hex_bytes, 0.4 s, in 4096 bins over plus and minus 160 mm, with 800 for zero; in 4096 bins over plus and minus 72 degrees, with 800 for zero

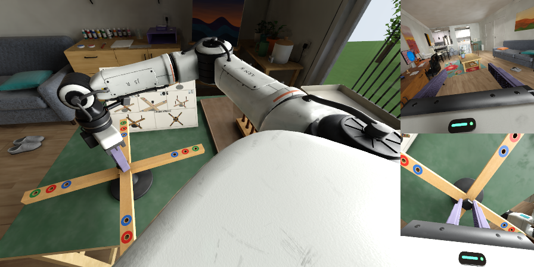R -252 424 299, 0 100 0, 72 0 -69, 30. L -321 152 -660, -98 7 17, 17 0 99, 128. Base. Head -55 44. Camera 540, 0 69 72, 100 0 0

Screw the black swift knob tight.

8008008008007FC848A81800800800800800800000800800800800800
